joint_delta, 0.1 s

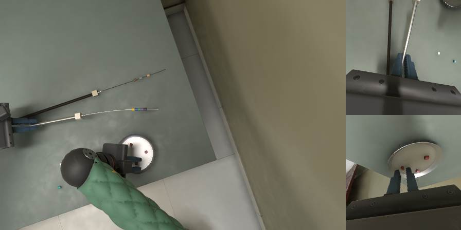R joints 32 -11 -71 64 9 -110 143, 597 245 785, 10 -49 -87, 98 19 0, 15. L joints -1 53 -14 89 80 -63 -67, 632 546 824, 20 -45 -87, -91 -41 0, 7. Torso joints 931. Camera 688 167 1677, 8 1 -100, 25 -97 1

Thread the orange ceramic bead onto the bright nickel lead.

R499499500494498506500500 L499500501500501501499493
